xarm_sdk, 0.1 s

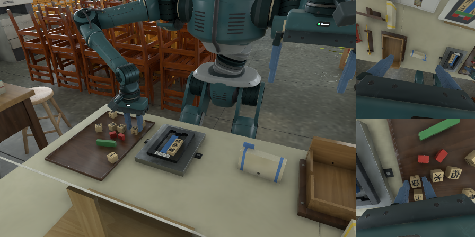R 375 -218 31, 0 0 -100, 12 -99 0, 34. L 482 282 347, 0 0 -100, 0 -100 0, 110. Base. Camera 967 240 538, -76 -36 -54, -42 91 -2
right.set_servo_cartesian([375.0, -218.3, 30.8, 179.9, 0.0, 6.6])
right.set_gripper_position(260)
left.set_servo_cartesian([481.6, 281.6, 346.5, 180.0, 0.0, 0.0])
left.set_gripper_position(850)
base.move(0.0, 0.0, 0.0)

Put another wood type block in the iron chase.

right.set_servo_cartesian([375.0, -218.3, 30.9, 179.9, 0.0, 6.6])
right.set_gripper_position(100)
